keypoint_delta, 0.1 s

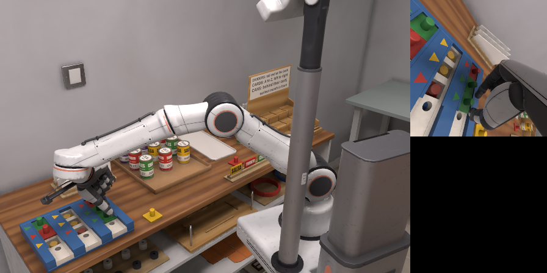R -319 749 1031, 41 90 16, -44 4 90, 16, tips 21 40 176, 22 90 178, 10 64 91, -14 59 81, -32 59 73. Base. Camera 820, 0 44 90, 100 0 0

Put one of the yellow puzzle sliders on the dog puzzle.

R527490521505499492494500512t500493500i499509500m499498511r500499506l501498504 B500500500
